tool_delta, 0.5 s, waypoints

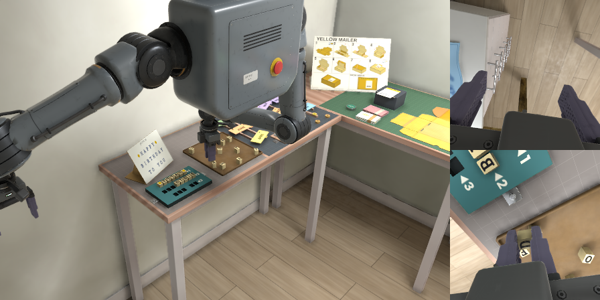R -58 906 1410, 0 100 1, -43 0 90, 18. L -586 792 895, 0 100 0, 71 0 71, 94. Base. Camera 977, 0 53 85, 100 0 0

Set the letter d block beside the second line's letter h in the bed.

R639454500501501472482 L500500500 B500500500
